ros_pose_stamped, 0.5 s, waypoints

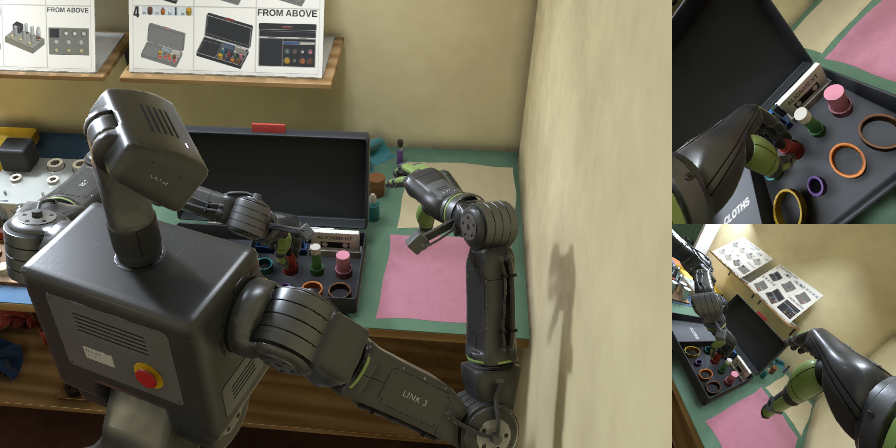R 391 -246 1111, 34 43 -83, 51 66 55, 96, tips 15 -12 123, 21 106 124, 4 106 125, -13 107 122, -28 104 102. L 458 32 861, 6 1 -100, -99 -9 -6, 16, tips 14 -29 124, 22 -61 125, 4 -58 125, -13 -54 122, -27 -57 109. Base. Camera -602 -618 1953, 69 35 -63, 43 -90 -4
right_pose: {position: {x: 0.3913, y: -0.2462, z: 1.1114}, orientation: {x: 0.308, y: 0.907, z: 0.272, w: 0.095}}
right_gripper: {position: 0.0960}
right_thumb: {thumb_x: 0.0149, thumb_y: -0.0120, thumb_z: 0.1231}
right_index: {index_x: 0.0211, index_y: 0.1056, index_z: 0.1242}
right_middle: {middle_x: 0.0039, middle_y: 0.1063, middle_z: 0.1253}
right_ring: {ring_x: -0.0125, ring_y: 0.1067, ring_z: 0.1216}
right_little: {little_x: -0.0282, little_y: 0.1044, little_z: 0.1022}
left_pose: {position: {x: 0.4576, y: 0.0321, z: 0.8609}, orientation: {x: -0.739, y: 0.673, z: -0.018, w: 0.022}}
left_gripper: {position: 0.0160}
left_thumb: {thumb_x: 0.0142, thumb_y: -0.0285, thumb_z: 0.1239}
left_index: {index_x: 0.0215, index_y: -0.0612, index_z: 0.1251}
left_middle: {middle_x: 0.0039, middle_y: -0.0579, middle_z: 0.1253}
left_ring: {ring_x: -0.0126, ring_y: -0.0541, ring_z: 0.1217}
left_little: {little_x: -0.0272, little_y: -0.0566, little_z: 0.1091}
base: {forward: 0.0000, left: 0.0000, turn_left: 0.000}

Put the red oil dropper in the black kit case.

right_pose: {position: {x: 0.3914, y: -0.2462, z: 1.1113}, orientation: {x: 0.308, y: 0.907, z: 0.272, w: 0.095}}
left_pose: {position: {x: 0.4572, y: 0.0320, z: 0.8600}, orientation: {x: -0.739, y: 0.674, z: -0.017, w: 0.022}}
left_gripper: {position: 0.0379}
left_thumb: {thumb_x: 0.0146, thumb_y: -0.0184, thumb_z: 0.1241}
left_index: {index_x: 0.0215, index_y: -0.0730, index_z: 0.1254}
left_middle: {middle_x: 0.0037, middle_y: -0.0733, middle_z: 0.1254}
left_ring: {ring_x: -0.0126, ring_y: -0.0687, ring_z: 0.1216}
left_little: {little_x: -0.0272, little_y: -0.0712, little_z: 0.1091}
base: {forward: 0.0000, left: -0.0001, turn_left: -0.001}
